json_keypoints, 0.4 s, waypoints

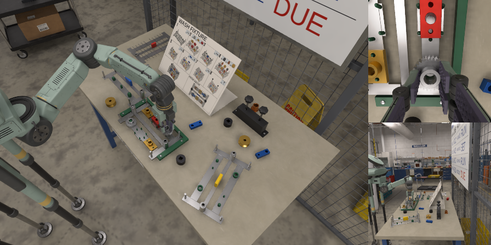R 664 -251 67, 0 0 -100, 100 -1 0, 26. Base. Camera 325 -774 958, 37 45 -81, 76 -64 0
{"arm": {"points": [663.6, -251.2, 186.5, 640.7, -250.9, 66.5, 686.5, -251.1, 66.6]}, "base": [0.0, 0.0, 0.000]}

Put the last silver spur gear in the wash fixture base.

{"arm": {"points": [663.5, -251.3, 176.5, 644.7, -250.9, 56.5, 682.6, -251.1, 56.6]}, "base": [-0.1, 0.2, 0.000]}
